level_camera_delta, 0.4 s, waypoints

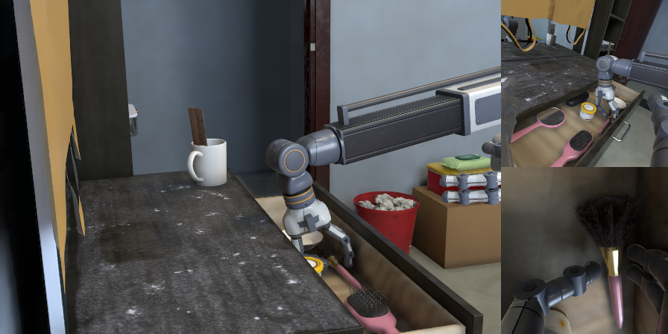R 129 541 1251, 28 96 9, 94 -29 16, 26, tips 0 8 135, 12 51 147, -12 51 147. L 305 247 906, -78 7 63, 61 -18 77, 126, tips 0 75 145, 12 -74 147, -12 -74 147. Camera 552, -1 25 97, 100 3 0

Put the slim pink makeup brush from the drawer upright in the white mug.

R500504500500501500499t500500499i500499500m500500500 L500500500
